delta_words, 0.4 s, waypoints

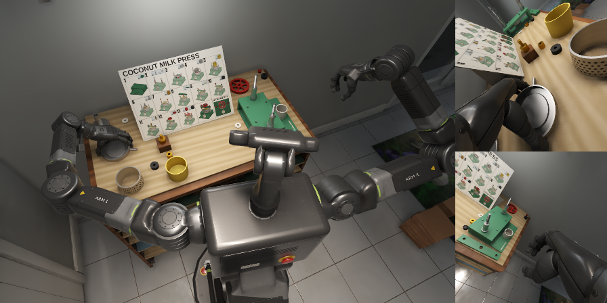R 386 657 679, 0 100 0, -36 0 93, 28, tips 15 25 124, 24 68 125, 7 68 125, -10 40 66, -22 40 59. L -451 949 641, 0 100 -1, -91 0 -43, 96, tips 15 20 119, 21 -111 121, 4 -111 123, -12 -109 120, -28 -107 100. Base. Camera 977, 1 83 55, 100 -1 0

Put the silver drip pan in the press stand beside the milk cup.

R right 0t500499500i500500500m500500500r500500500l500500500 L right 0t500494502i500506503m500504502r500507501l500505503 B500500500
